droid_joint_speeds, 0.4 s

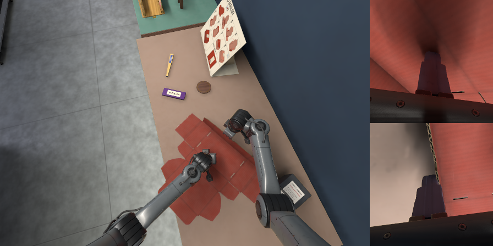R joints 14 6 0 72 -51 -83 3, 483 -233 73, 1 -1 -100, -72 69 -1, 0. L joints 4 -8 -47 67 6 -51 42, 377 -132 18, 29 -28 -91, 4 96 -29, 0. Torso joints 598. Base. Head 0 69. Camera 216 0 925, 36 0 -93, 0 -100 0

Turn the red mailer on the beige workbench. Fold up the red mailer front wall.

[-0.19, 0.00, -0.20, 0.17, 0.09, 0.05, 0.12, 1.00, 0.00, 0.00, 0.00, 0.00, 0.00, 0.00, 0.00, 1.00, 0.000, 0.000, 0.000, 0.000, 0.00, 0.00]
